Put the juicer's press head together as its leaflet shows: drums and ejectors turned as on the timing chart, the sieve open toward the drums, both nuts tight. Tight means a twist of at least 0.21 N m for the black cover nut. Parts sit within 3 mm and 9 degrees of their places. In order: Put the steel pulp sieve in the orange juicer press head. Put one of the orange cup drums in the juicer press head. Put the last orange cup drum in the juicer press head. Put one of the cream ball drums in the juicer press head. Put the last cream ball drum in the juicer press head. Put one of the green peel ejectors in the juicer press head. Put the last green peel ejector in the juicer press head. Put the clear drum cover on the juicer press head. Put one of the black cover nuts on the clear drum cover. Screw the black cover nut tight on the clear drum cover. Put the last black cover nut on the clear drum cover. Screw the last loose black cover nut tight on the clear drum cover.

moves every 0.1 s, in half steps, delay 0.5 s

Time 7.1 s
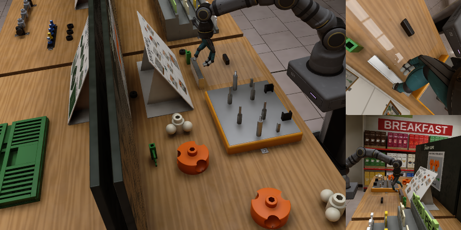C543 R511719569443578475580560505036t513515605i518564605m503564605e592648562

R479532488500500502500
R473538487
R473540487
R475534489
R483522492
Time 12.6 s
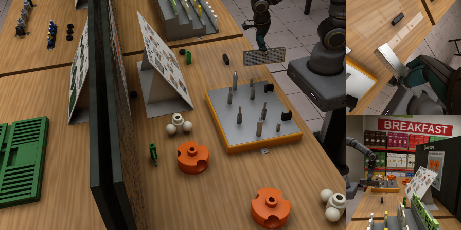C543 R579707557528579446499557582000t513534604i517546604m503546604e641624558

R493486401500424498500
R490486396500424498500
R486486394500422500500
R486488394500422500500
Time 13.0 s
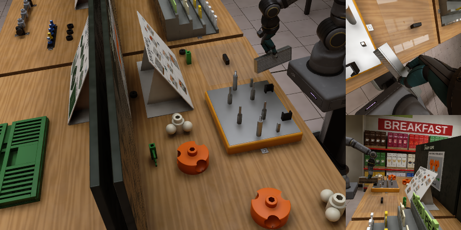C543 R586705546548580463465556575000t513534603i517546604m503546604e647624557

R486488392500424500500
R486488392500424500500
R488490396500426500500
R489494402500430500500
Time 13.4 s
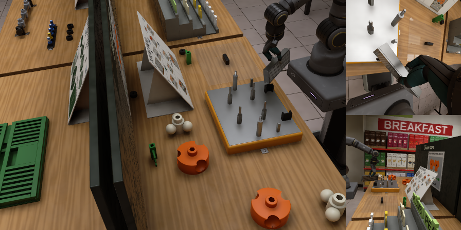C543 R586702532559579486438556556000t513534603i517546604m503546604e644624556

R491504420500442500500
R493512441500458500500
R496512465500474500500
R498508484
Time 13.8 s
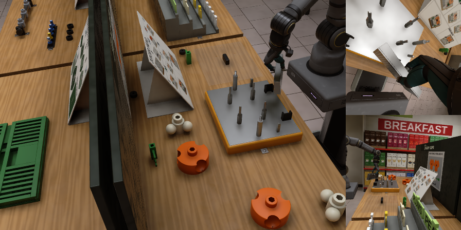C543 R584701516560579513421555526000t513534603i517546604m503546604e636624552

hold
hold
hold
Rt501519492m501493496
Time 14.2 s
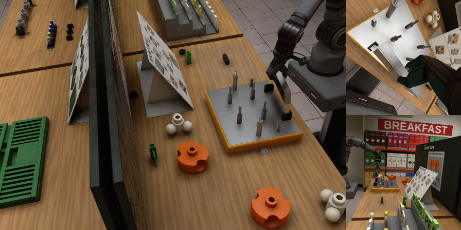C543 R583701503552579532417555499000t513534603i517546604m503546604e629626548

hold
R498498504
hold
hold
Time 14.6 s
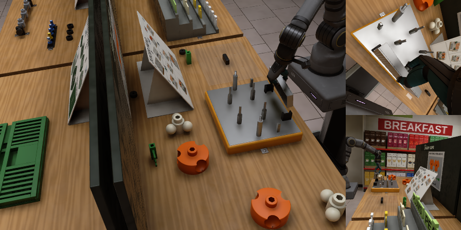C543 R582702501550579535417555494000t513534603i517546604m503546604e628626547

hold
hold
R498504502497500506500
R500508504495500511500
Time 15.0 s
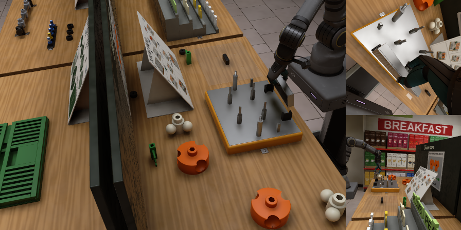C543 R582702501550579535417555494000t512533604i517546604m504546604e628626547

R500514504492500519500
R502518504491500525500
R502522504491498523500
R502522504492498519500
hold
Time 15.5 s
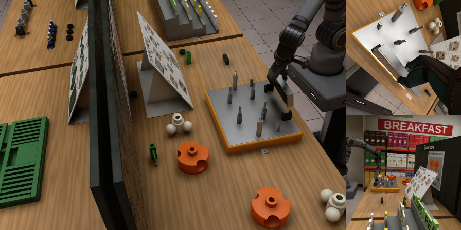C543 R582702501549580535416554494000t512533604i517545604m504546604e628626547

R500508502
hold
hold
hold
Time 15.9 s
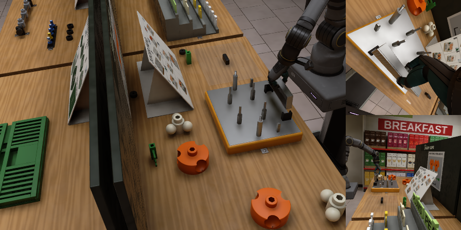C543 R582705502539587531411544491000t512533604i517545604m504546604e633625549

R498498500502500500500
R498496500506502503500
R498496498510502503500t503520492i500489496
R500498498512502503500
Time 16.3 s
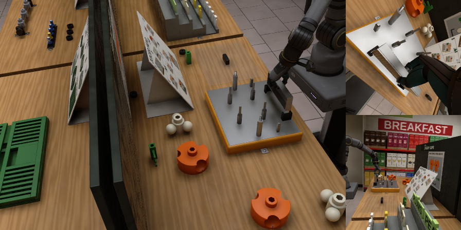C543 R582707502536588530409540490000t512533604i517545604m504546604e635625550

R500500496512500503500
R500504498
R500508500
R498510500
R498510500
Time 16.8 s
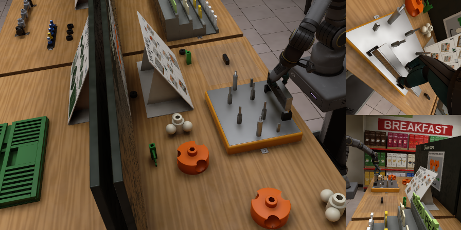C543 R582707502535588532409540492000t512533604i517546604m504546604e634625549

R498508500
R500506498
R500504498
R500502498
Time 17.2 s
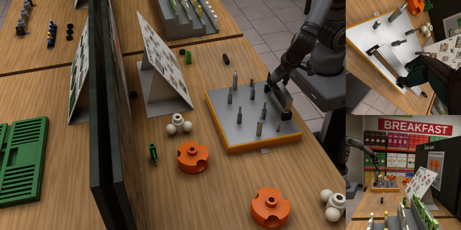C543 R582708501534587536408539494000t513533604i517546605m504546604e632625548

R498502500498500500500
R498504502494500499500
R498506504492500499500
R497508506490500499500
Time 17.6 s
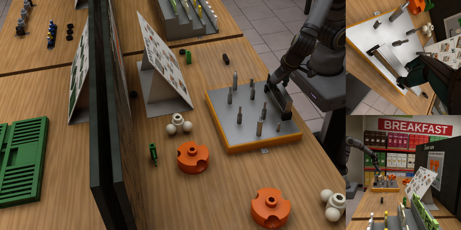C543 R582709501534587536408539494000t513533604i517546605m504546604e631626547

R497510506
R499512506492500497500
R498512504
R498514504
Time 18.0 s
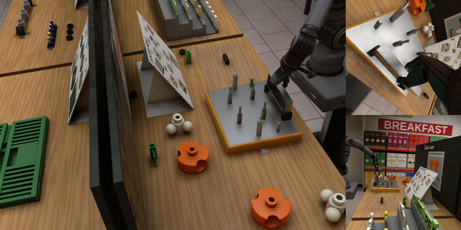C543 R582710501534587535408539493000t513533604i517546605m504546604e631626547

R498514502498500500500
R500516502t503520491
R500514502
R500514502
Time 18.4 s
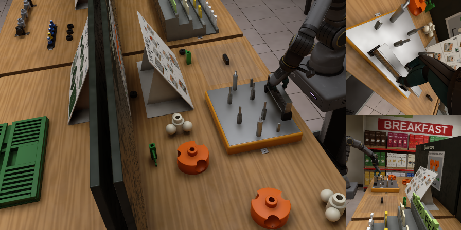C543 R582712501535588531408539492000t513533604i517546605m504546603e632625548

R498514502
R498516502
R498516502
R498514502
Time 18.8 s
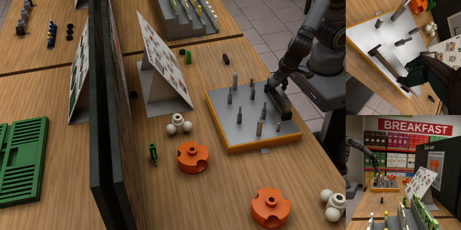C543 R582714502535589530409540491000t513533604i517546605m504546603e632625548

R498510502
hold
hold
R498498502
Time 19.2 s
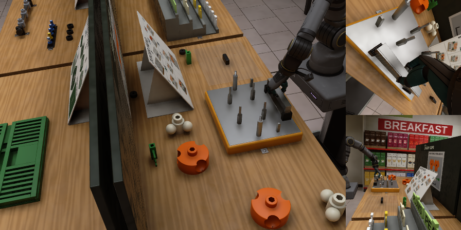C543 R582716502535589530409540491000t513533604i517546605m504546603e631626547

hold
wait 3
R500500500t502511496i500495498m500497499
Rt499500500i500499500m500499500
Rt500499500i500501500m500501500
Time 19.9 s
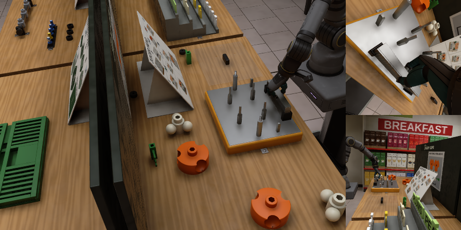C543 R582718502535589530409540491000t513533604i517545605m504545603e630626547

Rt500499500i500502500m500502500
Rt500499500i500502500m500503500
R498500502t500498500i500503500m500503500
Rt500491500i500509500m500510501
Rt500486500i500514500m500515501
Rt500487500
Ri500508501m499507501
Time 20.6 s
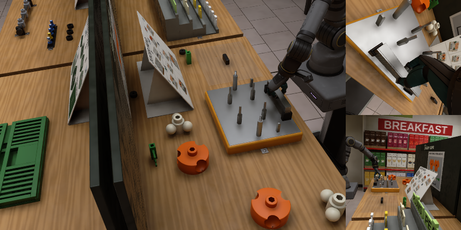C543 R582718502535589530409539491004t513531605i518547605m504546603e630626547

Rm499503501
hold
hold
hold
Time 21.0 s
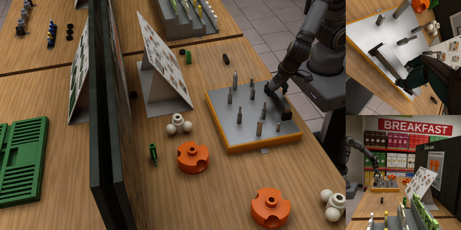C543 R582718502535589530409539491020t512524605i518556605m504556604e630626547

R498494500
R494486495
R489472491
R483458486
R479452486
R481456488
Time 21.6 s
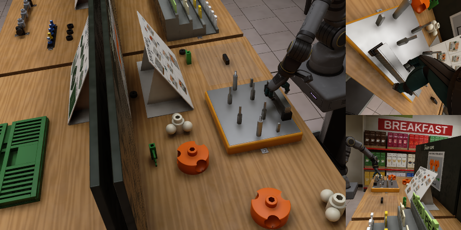C543 R582718502535589530409539491036t512515605i518564606m503563605e630626547

R485466492
hold
hold
hold
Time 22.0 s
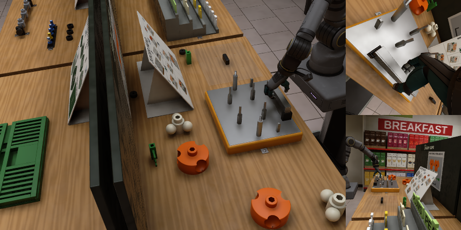C543 R581714500535589530409539491036t512515605i518564606m503564605e630626547

hold
hold
R498482498t500495500i500504500m500504500
R497466490498500502500t500492500i500508500m500508500
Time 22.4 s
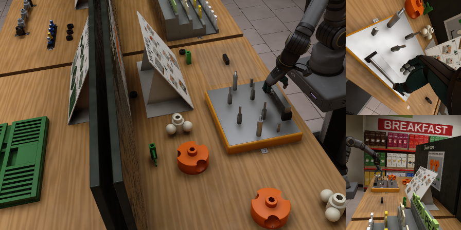C543 R578709499535589530409539491036t512515605i518564606m503564605e630626547

R496446465493498507500
R495434439487494513500
R494430413482492518500
R494432395479492522500
R493436384477492526500
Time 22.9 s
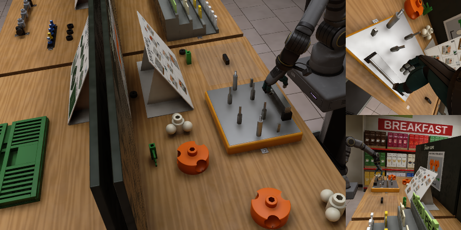C543 R578708499535589530409539491037t512515605i518564606m503564605e630626547

R494438379475490525500
R494438377475490525500
R494440379475490525500
R493444384475492523500
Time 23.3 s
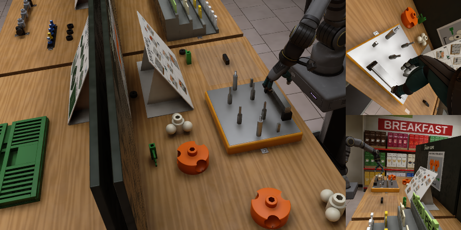C543 R578699491530592526407534487051t512508605i518571606m503571605e631626547

R494448393477492522500
R496458413480494518500
R495468433484494514500
R497480459
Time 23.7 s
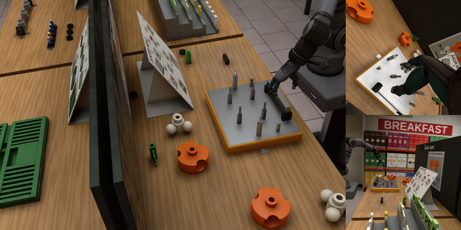C543 R576689472516597516404519479051t512508605i518571606m503571605e628627542

hold
R499494494
hold
hold
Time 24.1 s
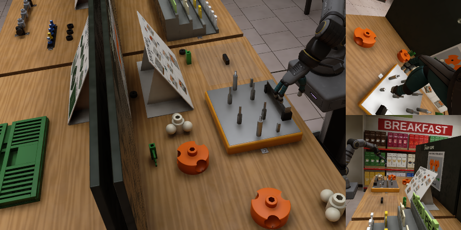C543 R575681454504600504404505474051t512508605i518571606m503571605e625630536

hold
hold
R498508502e498508502
R498522502e498522502
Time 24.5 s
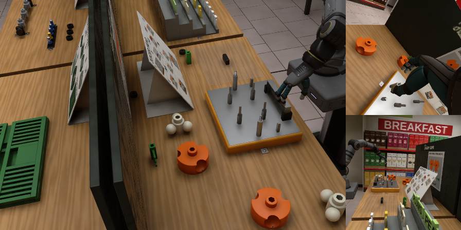C543 R575679449501600500404501472051t512508605i518571606m503571605e624631533

R498540502e500538502
R500556502e500550500
R500564502e500556500
R500566502e500558500
R498562502e500558500
R498558502e500558500
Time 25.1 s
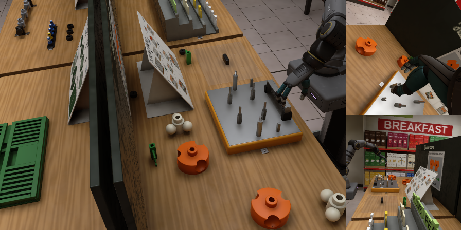C543 R575680449501600500404501472051t512508605i518571606m503571605e624632534

R498556502e500558500
R500556502e500558502
R500556502e500558502
R500552502e500558502
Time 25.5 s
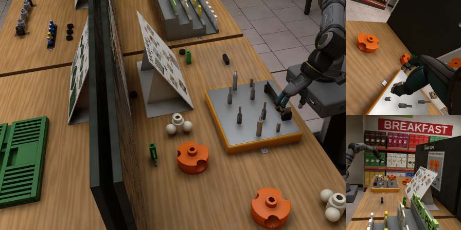C543 R575689449501600500404501472051t512508605i518571606m503571605e624640534

R498542502e502556500
Re502540500
hold
hold
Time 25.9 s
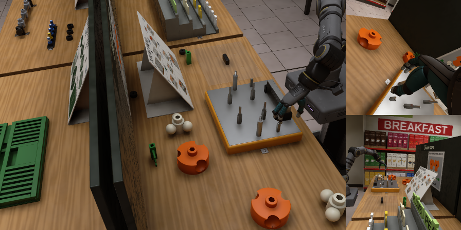C543 R575698449501600500404501472051t512508605i518571606m503571605e624649534

hold
hold
hold
B503506499
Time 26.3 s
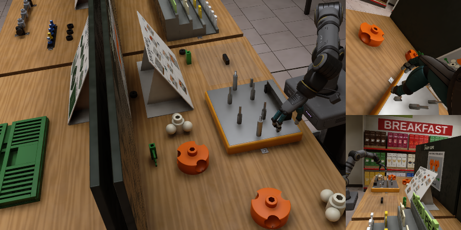C543 R575706449501600500404501472051t512508605i518571606m503571605e624658534

B507516496
B512528494
B517539492
B521547490
B524554488
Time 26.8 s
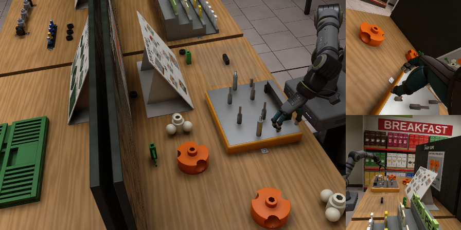C543 R575706449501600500404501472051t512508605i518571606m503571605e624659534

B526558487
B527560486
B526559487
B525555488
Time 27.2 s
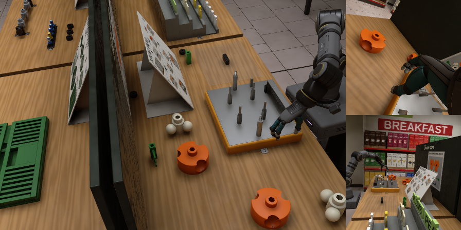C543 R571706436500600500404500474051t512508605i518571606m503571605e622659522

B522550489
B518542490
B514532493
B510521495
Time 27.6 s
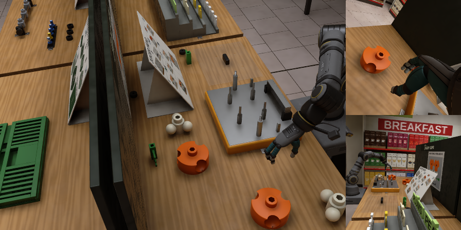C543 R562706413501600500403501478051t512508605i518571606m503571605e617659498

B504510498
hold
hold
hold
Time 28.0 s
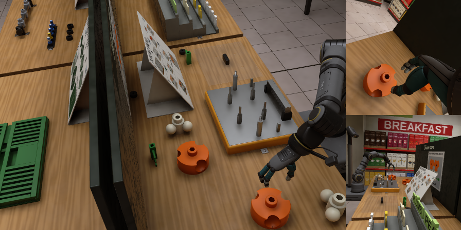C543 R554706394501600500402501481051t512508605i518571606m503571605e611659476

hold
hold
hold
R498518504t500503500m500498500
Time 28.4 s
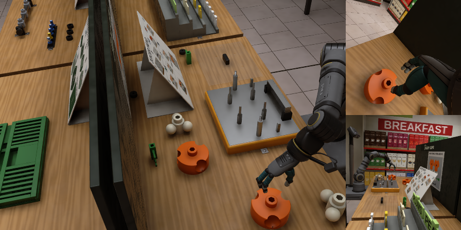C543 R553706391500600500402500481051t512508605i518571606m503571605e610659470

R498540504i500497500m500497500
R496570506
R496590506t501500500i500501500m500499500
R496588504t501506500i500499500m500498500
R498574504t500501500m500499500
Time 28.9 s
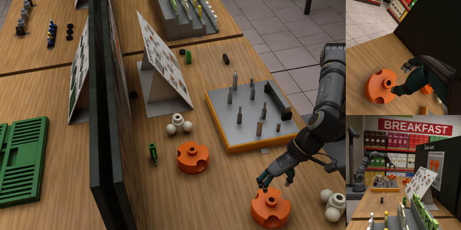C543 R553706390501600500402501481051t512508605i518571606m503571605e610659470

R500548504t500505500i500497500m500498500
Rt500498500i500499500m500501500
Rm500501500
R498502502m500501500
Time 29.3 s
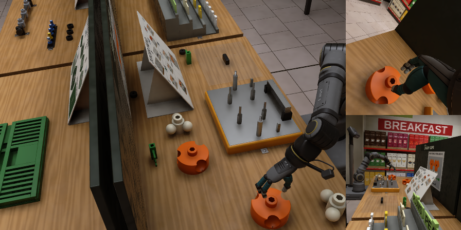C543 R553715391500600500402500481046t512510605i518569606m503569605e609659470

hold
hold
hold
Rt500503500i500497500m500497500
